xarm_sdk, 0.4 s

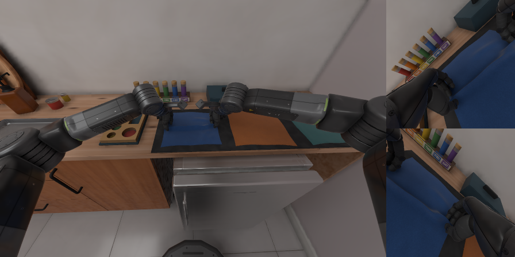R 599 -100 18, 0 0 -100, 99 12 0, 4, tips 15 35 122, 23 58 124, 6 49 123, -10 40 65, -21 39 58. L 591 114 19, 0 1 -100, -100 7 0, 20, tips 15 -24 124, 23 -67 125, 6 -50 123, -10 -41 65, -21 -39 58. Base. Head 0 36. Camera 147 0 414, 73 0 -68, 0 -100 0
right.set_servo_cartesian([598.7, -99.9, 18.2, 180.0, 0.3, 97.1])
right.set_gripper_position(32)
right.move_thumb(15.2, 35.2, 122.2)
right.move_index(23.0, 58.3, 123.7)
right.move_middle(6.1, 49.5, 123.1)
right.move_ring(-9.9, 40.1, 64.5)
right.move_little(-21.4, 39.2, 58.3)
left.set_servo_cartesian([590.8, 113.7, 18.8, -180.0, 0.4, -94.0])
left.set_gripper_position(173)
left.move_thumb(15.1, -24.1, 123.6)
left.move_index(23.1, -66.9, 124.7)
left.move_middle(6.1, -50.5, 123.1)
left.move_ring(-9.6, -40.6, 64.8)
left.move_little(-21.2, -38.8, 58.3)
base.move(0.0, 0.0, 0.0)
head.move(-0.1, 35.5)

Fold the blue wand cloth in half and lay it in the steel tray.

right.set_servo_cartesian([599.6, -100.2, 17.0, 180.0, 0.3, 97.0])
right.set_gripper_position(0)
right.move_thumb(17.5, 55.4, 113.8)
right.move_index(21.4, 47.2, 120.4)
right.move_middle(5.1, 39.5, 118.1)
right.move_ring(-9.9, 40.0, 60.4)
right.move_little(-21.0, 39.7, 54.5)
left.set_servo_cartesian([591.1, 114.1, 16.9, -180.1, 0.5, -94.0])
left.set_gripper_position(0)
left.move_thumb(18.0, -50.2, 116.2)
left.move_index(21.6, -51.4, 121.4)
left.move_middle(4.6, -36.6, 118.2)
left.move_ring(-9.5, -40.5, 60.9)
left.move_little(-20.0, -39.8, 54.1)
base.move(0.0, 0.1, 0.0)
head.move(0.0, 35.5)
